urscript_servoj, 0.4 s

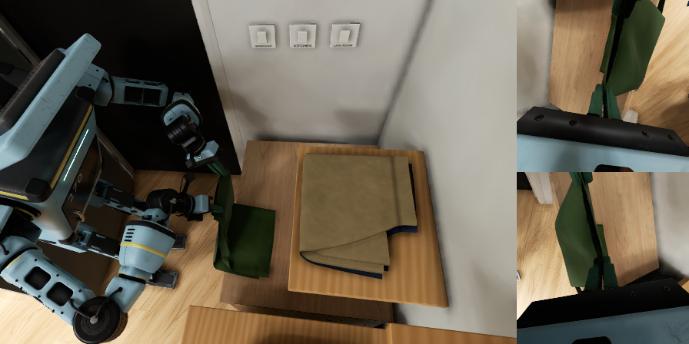R joints 100 31 -86 115 47 -72 -7, 520 -36 894, 49 28 -82, 86 0 51, 5. L joints 73 30 -53 120 38 -92 -29, 516 96 902, 50 -22 -84, -86 0 -52, 4. Torso joints 412. Base. Camera 795 -425 1817, -15 50 -86, 99 11 -10
servoj([1.7450, 0.5361, -1.5031, 1.9987, 0.8186, -1.2505, -0.1236]) # right
rq_move(242) # right
servoj([1.2701, 0.5298, -0.9167, 2.0939, 0.6619, -1.6004, -0.5092]) # left
rq_move(245) # left
set_torso([0.412])
set_base([0.000, 0.000, 0.0000])

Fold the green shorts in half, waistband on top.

servoj([1.7428, 0.4772, -1.5090, 1.7382, 0.9539, -1.1272, -0.3024]) # right
rq_move(255) # right
servoj([1.3066, 0.4741, -0.9128, 1.8451, 0.7225, -1.5093, -0.6212]) # left
rq_move(255) # left
